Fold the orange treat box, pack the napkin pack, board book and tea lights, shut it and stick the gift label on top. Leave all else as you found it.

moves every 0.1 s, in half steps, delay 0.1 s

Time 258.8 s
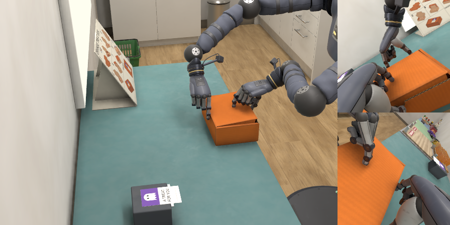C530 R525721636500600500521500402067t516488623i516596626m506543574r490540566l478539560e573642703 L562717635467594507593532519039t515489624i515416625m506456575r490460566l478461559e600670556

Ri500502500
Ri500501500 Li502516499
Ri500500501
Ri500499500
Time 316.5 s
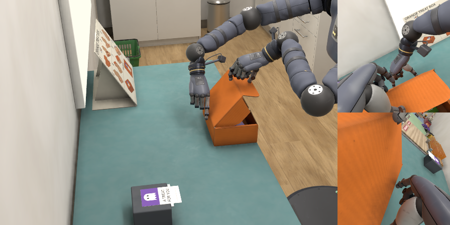C530 R525721636500600500511500401071t515488623i515605624m507543574r490540566l479539559e577656710 L558687633474594523597523512037t515489624i515417625m507457574r490460566l479461559e603664545

L502522499497500518500
R502502499499500498500t501499500i501500500 L498524501498500515500
Rt502499500 L494526500
L491526499500500506500e507506496
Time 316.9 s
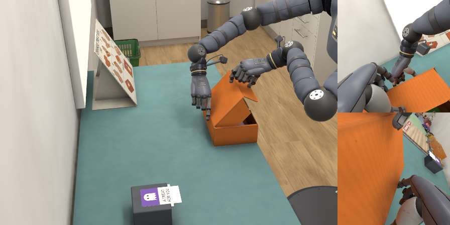C530 R526722636500600500511500401071t514488623i514605623m507543574r490540566l479539559e577657711 L559691633462590522593536511038t515490624i515417625m507457574r490460566l479461559e605668545

L498532499496500526500e514520498
Rt502500500i501500500 L506538500494500550500e526540503
Rt503500500 L515538502494500556500
Ri502500500 L520534502494500554500
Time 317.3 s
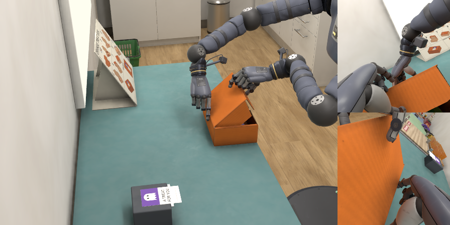C530 R526722636500600500511500401072t514487623i515605623m507543574r490540566l479539559e577657711 L558698633445581520584554510039t515491624i515417625m507457574r490460566l479461559e609673544

Rt503500500 L513532502496500535500
Ri502499500 L505528503498500515500t499498500
Rt503501500i502498501 L500518500
Ri501497501 Lt500498500
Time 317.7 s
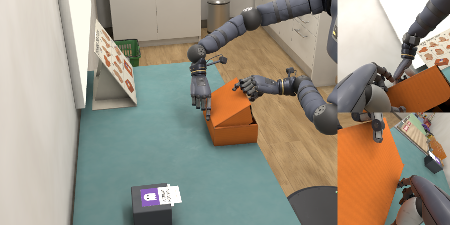C530 R526722636500600500511500401071t515488623i515604623m507543574r490540566l479539559e577657711 L560704633426565518567574508039t515490624i515417625m507457574r490460566l479461559e614681546

Rt503502500i501495502 Lt500498501
Rt504504501i501494502
Rt503503501i501493502
Ri501493502 Lt499498500
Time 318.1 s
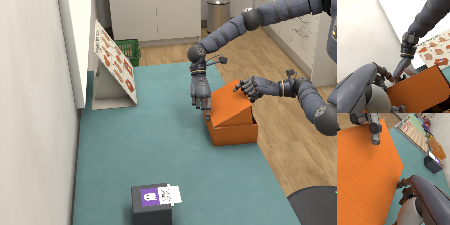C530 R526722636500600500511499401069t516489622i516602624m507543574r490540566l479539559e577657711 L560705633426565518567574508038t515489625i515417625m507457574r490460566l479461559e614682546

Ri501494502
Ri501495501
Ri501495501
Rt503502500
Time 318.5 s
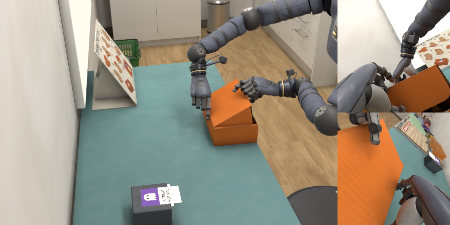C530 R526721636500600500511499401064t516491623i515597626m507543574r490540566l479539559e577657711 L560705633426565518567574508038t515489625i515417625m507457574r490460566l479461559e614682546

hold
hold
hold
Rt503501501
Ri501497501
hold
Rt502501500 Lt499499499
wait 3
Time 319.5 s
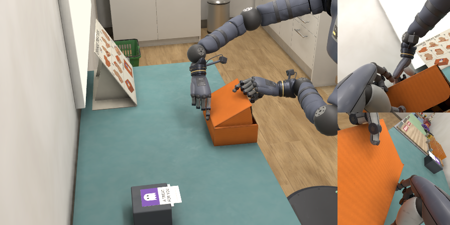C530 R526721636500600499511499401064t516491623i515596626m507543574r490540566l479539559e577657711 L560705633426565518567574508038t515490624i515417625m507457574r490460566l479461559e614682546

Rt502501500i501498501 Lm499500500
Ri501499500
hold
Ri501499500 Lm500500501
Rt503500500 Lt499498501
hold
Lt499497501
hold
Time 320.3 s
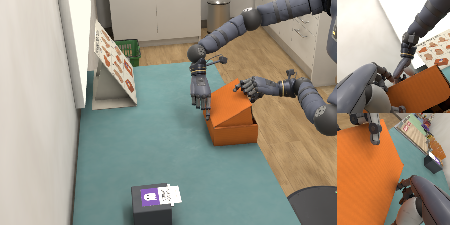C530 R526721636500600500511499401064t516492623i515597626m507543574r490540566l479539559e577657711 L561705633426565518567574508038t515490624i515417625m506457574r490460566l479461559e614682546

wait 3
Lm501499500
hold
Lt500498499
hold
Lm500501500
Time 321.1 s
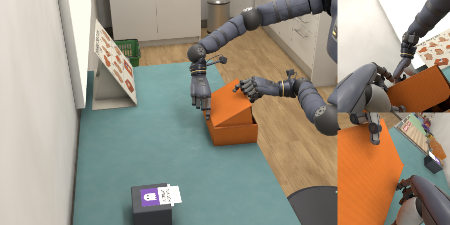C530 R526722636500600499511499401064t516492623i515597626m507543574r490540566l479539559e577657711 L560705633426565518567574508038t515489624i515417625m507456574r490460566l479461559e614682546

Lm499501500
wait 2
L498506501
L498516501e499500502
L498522501
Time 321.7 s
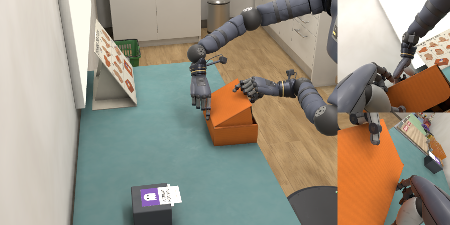C530 R526721636500600500511499401064t516492623i515597626m507543574r490540566l479539559e577657711 L561705633426565517567574508038t515490624i515417625m506457574r490460566l479461559e614682546

L498520499
L494520500501500491500m500499503
L489516497502500480500
L487512498504500472500t500497501
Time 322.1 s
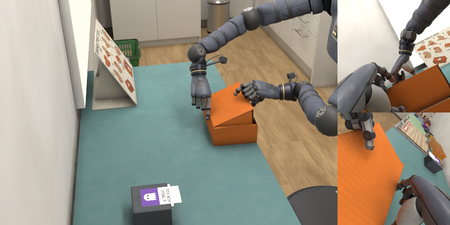C530 R526721636500600499511499401064t515491623i515597626m507543574r490540566l479539559e577657711 L562709633427566518568573508038t515490624i515417625m506457572r490460566l479461559e615682547

Ri503500500 L487510498503500470500m500499504e488482493
L489506497503500468500m500499505e484478495
L495500497504500465500m500499505e486478494
L500494500503498463500m500499503
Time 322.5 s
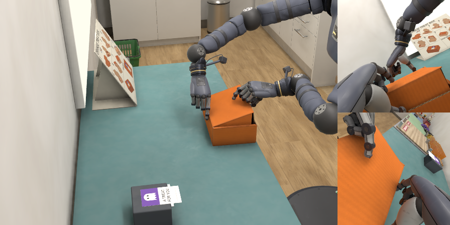C530 R526722636500600499511499401064t516491623i515596626m507543574r490540566l479539559e577657711 L561711633443580519582556509040t515491625i515417625m506456574r490460566l479461559e613679545

Ri502500501 L502492501499496463500t500496500m500500499
R500500500 L505498503497498461500
L506506505497498461500t500500499
R498500501t499499501i501498500 L505518503494498479500t500502499e486492515
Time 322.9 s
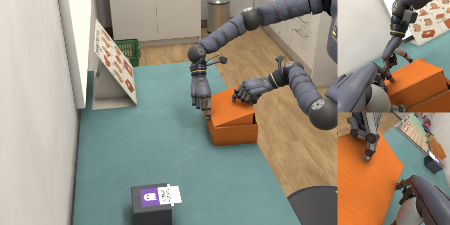C530 R526722636501600500511500401064t518491623i516598626m507543574r490540566l479539559e577657711 L562711633468593519594531511036t515487625i515417625m506456575r490460566l479461559e609676546

Rt498497501i501499500 L507528502489498503500t500503500e495508516
Rt497497500i500501499 L507530502489498512500i500502500e499516517
Re498494501 L507526502491498505500
R498500501 L504522501494498502500i500503501
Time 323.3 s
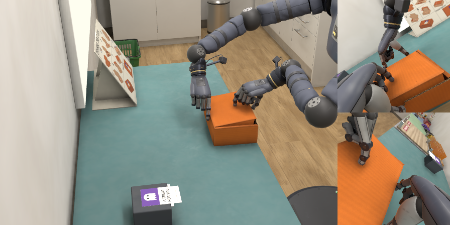C530 R526722636501600500511500401067t516488623i517597626m507543574r490540566l479539559e577657711 L564716634472595512596527511039t515489624i515416625m506456575r490460566l479461559e608677549

Ri499501500 L502518501
Ri499505499 L502514499
Ri499507499 L500512500499500498500i500504500
hold
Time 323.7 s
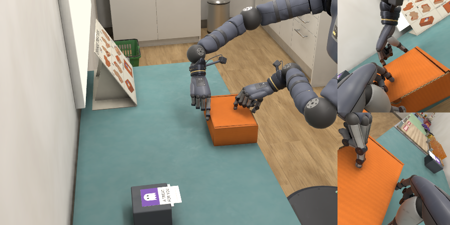C530 R526722636501600500511500401068t515488623i516599625m507543574r490540566l479539559e577656710 L564719634470595509595529511039t515490625i515415626m506456575r490460566l479461559e608678551

Ri499503499 Li500505500
Li501505500
Ri500501500
Li501505500
L502506499
R500498500 L502502499t500505500i501500500
R496486499 L502476493500500500500t500513500i500490500
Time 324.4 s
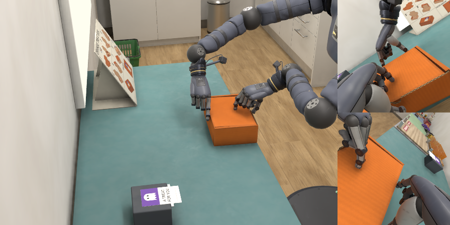C530 R526722636500600500511500401072t515488623i515606624m507543574r490540566l479539559e577656710 L564719634470595509595529511039t515490625i515416626m506456575r490460566l479461559e608678551

R489468499t500503501i500497501 L503446482497500505500t500520499i500481499
R494440506t500511502i500489502 L506438458494498514500t500517498i500482498e500470466
R504420520t500511501 L510452436490498522500i500490498e515470452
R520426546501500496500t500512500i500487500 L511460426489498524500e528474441
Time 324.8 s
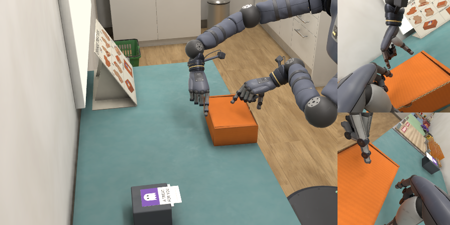C530 R524715636500600500511500401065t515492624i515601625m507543574r490540566l479539559e576653712 L565711629466594506594533511068t515509624i515397625m506456575r490460566l479461559e608675547

R533446567501502489500t500509500i500489500 L511464426489496524500e533476442
R537464574500502487500t500511500i500489500 L507466433490496522500e532476448
R536472569500502487500t500512500i500488500 L506472444491498519500e530478455
R526482551501500491500t500510500i500489500 L504480459492498515500e524484468
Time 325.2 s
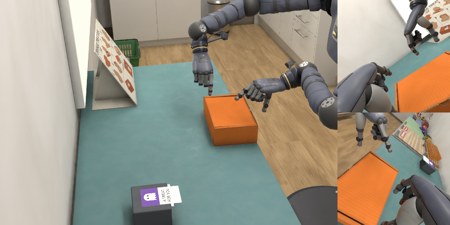C530 R530701649506600500510500401043t515507625i515585626m507543574r490540566l479539559e578646727 L566702613449586498586550510072t515512623i515394624m506456575r490460566l479461559e614669535

R515488529500500494500t500510500i500495500 L503488474495498510500e513490481
R508494512t500498500 L502496487
Rt500502499i500494499m500500499r500500499l500500499 L501500496
Rt500501500i500497500m500500501r499500500l500501500
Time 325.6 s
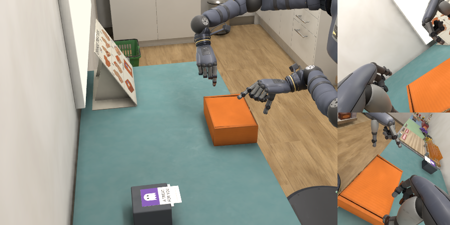C530 R535699657510599500510499400027t515517625i515576626m507543574r490540566l479539559e581645734 L567699606443582494581558508072t515512623i515394624m506456575r490460566l479461559e618666530

Rt500505500
Rt500504500i500497500m500501500
Rt500508499i500492499m500500498r500501498l500500498 Li501500500m500500502
Rt501511498i501489498m500500497r501500497 Li504500500m499497519
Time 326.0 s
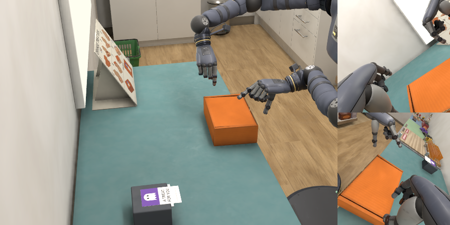C530 R535699657511599500510499400023t515520625i516572626m507543574r490540566l479540559e581645734 L567699606443582494581558508072t515512623i515394624m506456575r490460566l479461559e618666530

Rt501511498i501492498m500500497l501500497 Li506500501m499480540
Rt500507499m500500497r500500497 Li507499500m500447544
Rm500500497r500500497l501501498 Lm501448527
R500500500m500500497r500500497l500500498 Li502500500m501461508
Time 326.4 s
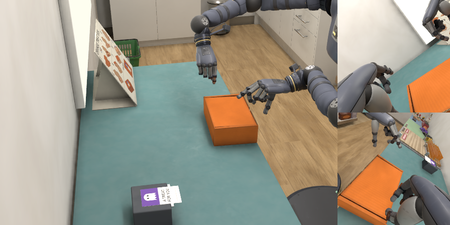C530 R535699657511599500510499400006t516532623i516561623m507543570r490540563l479540556e581645734 L567699606443582494581557508083t515512623i522394624m505434617r490460566l479461559e618666530

Rm500500497r500500497l500500498 Lm501482500
Rm500500497r500500497l500500498
Rm500500497r500501497l500501498
Rt499488502i498512502m499501505r500500505l500499504
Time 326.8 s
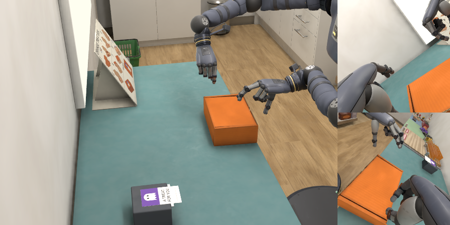C530 R535699657511599500510499400005t516533623i517561623m507543566r491540559l479540554e581645734 L567699606443582494581557508096t515512623i524394624m506394625r490460566l479461559e618666530

Rm499499507r500500505
Rm500500508
Rm500500503r500500502l500500502 L492498488501500502500t500487501i500512501m500508500
Rm500501502r500500502l500500502 L479494465500498506500t500483501i500516501m500513500
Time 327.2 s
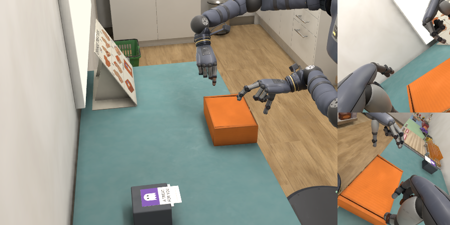C530 R535699657511599500510499400021t515522625i515572625m506543572r491540563l479539557e581645734 L567699606443582494581557508096t515512623i524394624m506393625r490460566l479461559e618666530

L467496441499498509500t500485501i500514501m500513501
Rr499500502 L459504427497496511500t500487500i500513500m500513500
L455512420497496511500t500487500i500512500m500512500e542468460
Rr500500501 L455516420497496511500t500488500i500511500m500512500e540470465
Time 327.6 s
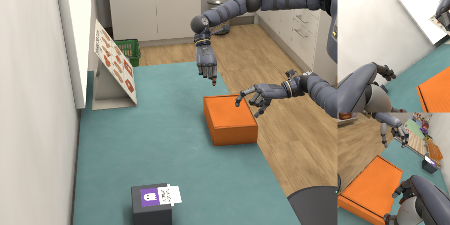C530 R535699657511599500510499400023t515520625i515573625m506544574r490540565l478539559e581645734 L560699595438578492578563509067t515493624i523413626m506409626r490460566l479461559e625662522

L455516420497496511500t500489500i500512500m500512500e539478471
L455516422499496511500t500491500i500512500m500512500e533484479
L455516420500496513500t500492500i500505500m500511500e524486484
L453516420498496513500t500498500i500504500m500505500
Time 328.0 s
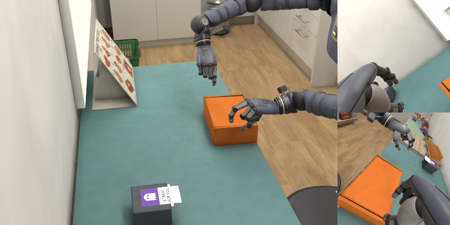C530 R535699657511599500510499400023t515520625i515573625m506544574r490540566l478539559e581645734 L549702577432573489572569510037t515479624i523429626m506425625r490460566l479461559e633656516

L453516420497496511500t500497500m500504500
L455516422497496511500t500498499i500503499m500502499
L455516422498496513500t500498500i500501500m500502500
L455516422498496513500t500498500i500501500m500501500e497502503
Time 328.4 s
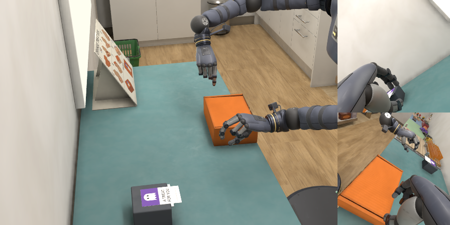C530 R535699657511599500510499400023t515520625i515573625m506544574r490540566l478539559e581645734 L538705559426566486565575511027t515474624i523433625m506432625r490460566l479461559e637655514

L455516422498494513500t501494499i500503499m500503499r500499498l500499498e489502505
L453516422498494513500t500501500i500499500m500499500r500500501l500499500
L453516422498496513500t500502500m500499500r500500501l500500501
L455516422498496513500
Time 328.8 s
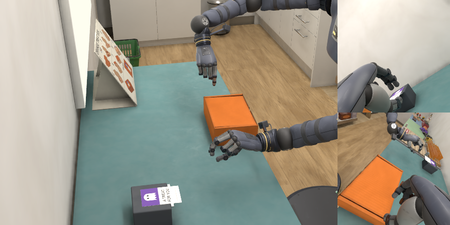C530 R535699657511599500510499400023t515520625i515573625m506544574r490540566l478539559e581645734 L528709541420558482557582512021t515471624i523435625m506434625r490460565l479461558e635657515

L455516420497494511500
L453514420497494511500
L457516427499496509500e464518526
L465520440498498507500
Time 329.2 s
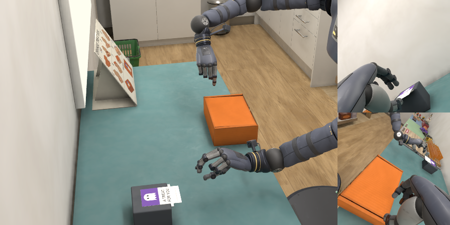C530 R535699657510599500510499400023t515520625i515573625m506544574r490540566l478539559e581645734 L517712524416550479548587512026t515474624i523433625m506433625r490460566l479461560e630661519

L475520458
L490522480
L499516496
L502508499
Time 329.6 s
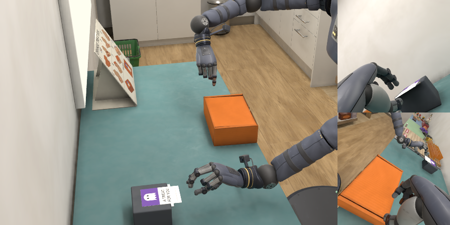C530 R535699657511599500510499400023t515520625i515573625m506544574r490540566l478539559e581645734 L511717514415547478546588512026t515474624i523433625m506433625r490460566l479461560e624665525

hold
hold
L475504499500492500500
L453508496500486500500
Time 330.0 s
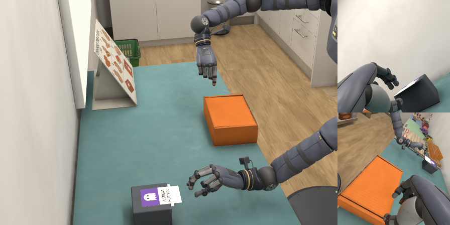C530 R535699657511599500510499400023t515520625i515573625m506544574r490540566l478539559e581645734 L511718514415547478546588512026t515474624i523433625m506433625r490460566l479461560e624666525

L446508495500488500500
L455504495500490500500
L470500497
L483498499
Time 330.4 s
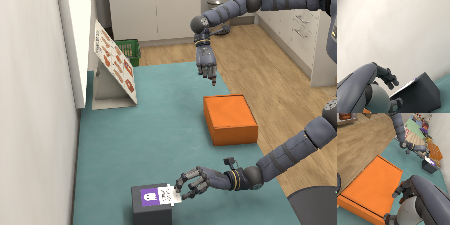C530 R534699657511599500510499400023t515520625i515573625m506544574r490540566l478539559e581645734 L501719513417547470544588516026t515474624i523433625m506433625r490460566l479461560e615671536

L493498498
hold
hold
Lt500497500i500504500m500503500
Lt500496500m500504500
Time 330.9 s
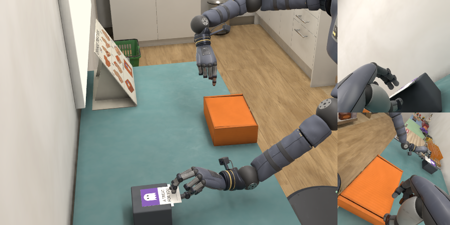C530 R535699657511599500510499400023t515520625i515573625m506544574r490540566l478539559e581645734 L499719512417547470544588516026t515474624i523433625m506433625r490460566l479461560e613672538

Li500505500m500504500
Lt500497500i500505500m500504500
Lt500497500i500505500m500504500
Lt500497500i500505500m500504500
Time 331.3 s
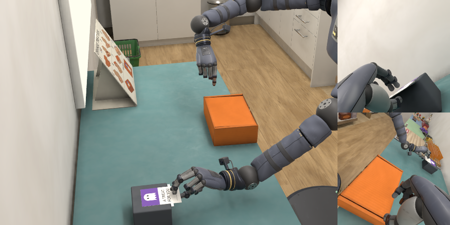C530 R535699657511599500510499400023t515520625i515573625m506544574r490540566l478539559e581645734 L499719512417547470544588516017t515470624i524438625m506437625r490460566l479461560e613672538

Lt500497500i500505500m500504500
Lt500497500i500505500m500504500
Lt500497500i500505500m500504500
Lt500497500i500505500m500505500
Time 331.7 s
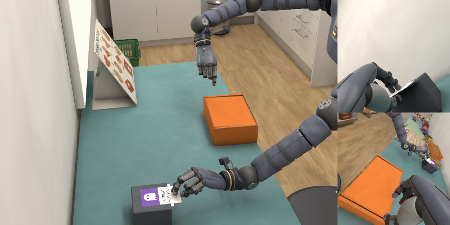C530 R535699657511599500510499400023t515520625i515573625m506544574r490540566l478539559e581645734 L499719512417547470544588516007t515466624i524445626m506443625r490460566l479461560e613672538

Lt500497500i500503499m500505500
Lt500496500i500501499m500504500
Lm500501500
Lt500499500i499501500
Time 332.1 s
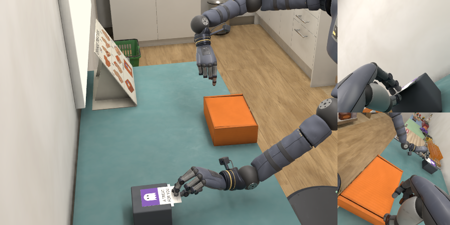C530 R535699657511599500510499400023t515520625i515573625m506544574r490540566l478539559e581645734 L499719512417547470544588516002t515464625i524447626m506447626r490460566l479461560e613672538

Lt500495498i499504499m500504498r500500499l500500499
Lt500491497i499506498m499506497r500500497l501500497
Li499505498
Lr500500497l501499497
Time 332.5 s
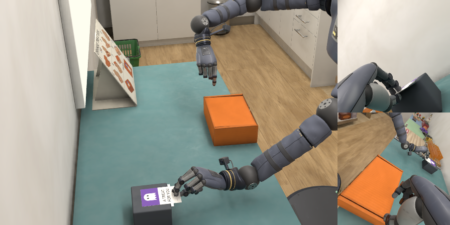C530 R535699657511599500510499400023t515520625i515573625m506544574r490540566l478539559e581645734 L499719512417547470544588516001t515463624i524448625m507447625r490460565l479461559e613672538

Lt501493498r500500497l501500497
Lr500500497l500500498
Lr500500497l500500498
Lr500500497l500500498
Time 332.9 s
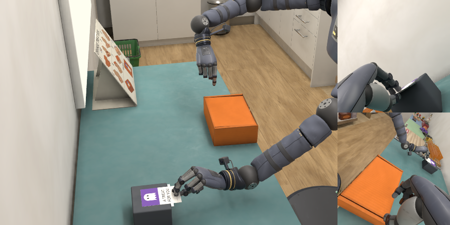C530 R535699657511599500510499400023t515520625i515573625m506544574r490540566l478539559e581645734 L499719512417547470544588516000t515462624i524448625m506448625r491460561l479461555e613672538

Ll500499498
Lr499499498l500499498
L498500501
L496482499
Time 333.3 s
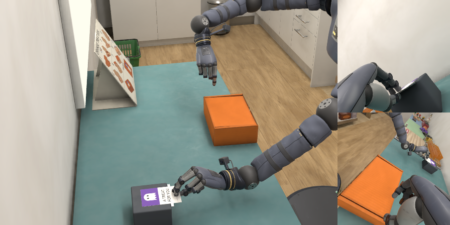C530 R535699657511599500510499400023t515520625i515573625m506544574r490540566l478539559e581645734 L499719512417547470544588516000t515462624i524448625m506448625r490460558l479460552e613672538

L491460499r500499499l500499499
L485450498
L482448497
L480450498t501494498r500498499
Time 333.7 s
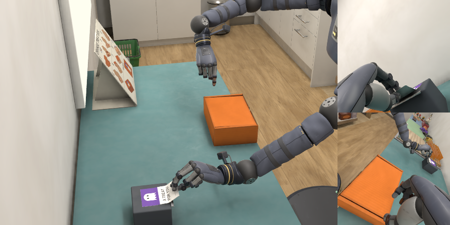C530 R535699657511599500510499400023t515520625i515573625m506544574r490540566l478539559e581645734 L497712512417547470544588516000t515461624i523450625m506449625r490459557l478459551e614668535

L477452499e490474495
L476454497e487474498
L475454495
L478456496
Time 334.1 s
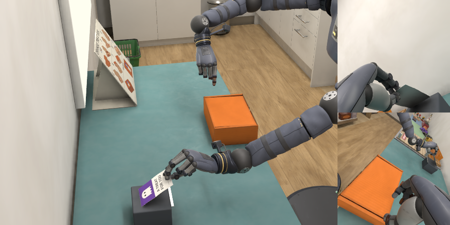C530 R535699657511599500510499400023t515520625i515573625m506544574r490540566l478539559e581645734 L492702512417547470544588516000t515461624i523450625m506449625r490457556l478458551e612662533

L480454498
L487452498
L494452500
L500472500
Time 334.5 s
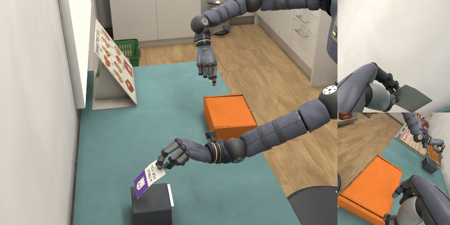C530 R535699657511599500510499400023t515520625i515573625m506544574r490540566l478539559e581645734 L488692511417547470544588516000t515461624i523450625m506449625r490457556l478458551e611658532

hold
hold
L500500500
L502500508
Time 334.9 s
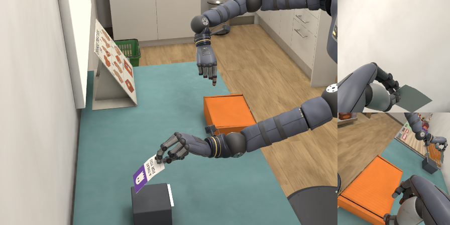C530 R535699657511599500510499400023t515520625i515573625m506544574r490540566l478539559e581645734 L488688511417547470544588516000t515461624i523450625m506449625r490457556l478458551e612656530

R501500502501500502500 L519500536
R502500501501500504500 L537500566e529492472
R504500499501500504500 L544500583e530492474
R504500499501500504500 L545502585501502498500e523498480
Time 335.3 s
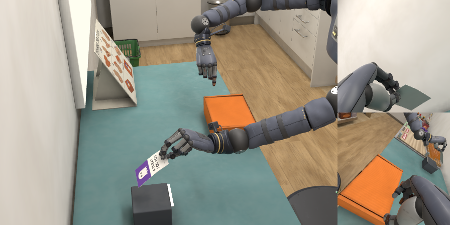C530 R535699657509600501510500400023t515520625i515573625m506544574r490540566l478539559e581645735 L492688518417547470544588516000t515461624i523450625m506449625r490457556l478458551e615656527

L545504585e518498484
L544504583
L543504585501500498500
L543502585
